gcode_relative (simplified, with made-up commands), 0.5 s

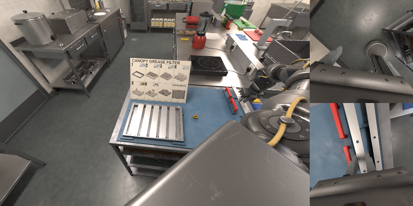R 241 -870 80, 16 -14 -98, -65 -76 0, 23. L 417 475 326, 0 0 -100, 0 -100 0, 110. Base. Head -35 48. Camera 114 -45 700, 55 -38 -74, -57 -82 0

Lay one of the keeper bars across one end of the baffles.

T1 G91 G1 X15.5 Y23.2 Z6.2 A-0.1 B0.1 C16.1 S0.1
